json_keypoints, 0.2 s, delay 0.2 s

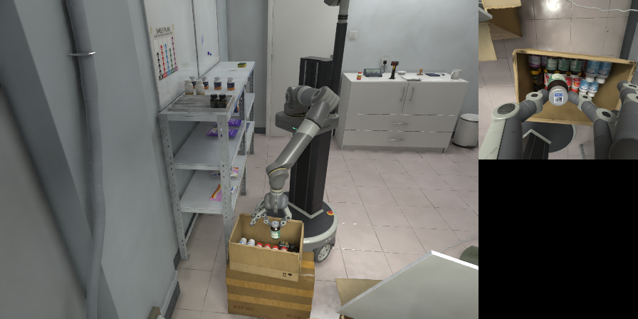R 538 343 662, 0 0 -100, 66 -75 0, 31, tips 0 -28 176, 30 111 167, 0 26 178, -30 114 166. Base. Camera 1325 1140 1577, -53 -72 -46, -80 60 -3
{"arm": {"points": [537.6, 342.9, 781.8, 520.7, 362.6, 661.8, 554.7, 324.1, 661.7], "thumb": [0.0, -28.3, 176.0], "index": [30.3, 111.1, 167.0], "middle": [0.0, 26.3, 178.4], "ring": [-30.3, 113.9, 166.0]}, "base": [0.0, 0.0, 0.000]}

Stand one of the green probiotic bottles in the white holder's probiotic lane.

{"arm": {"points": [533.9, 313.9, 840.9, 519.5, 324.0, 720.8, 547.5, 302.6, 720.9], "thumb": [0.0, -20.3, 174.0], "index": [30.3, 102.0, 173.0], "middle": [0.0, 13.3, 174.4], "ring": [-30.3, 105.4, 171.0]}}
